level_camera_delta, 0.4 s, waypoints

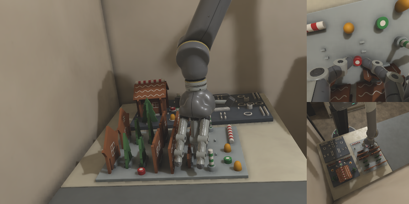R 87 412 809, -1 100 0, -40 0 -92, 18, tips 0 -22 176, 30 121 160, 0 19 178, -30 121 160. Base. Camera 446, -4 30 95, 99 13 0

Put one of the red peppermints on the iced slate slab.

R502447502500500500485t500503499i500486509m500496499r500486509 B500500500
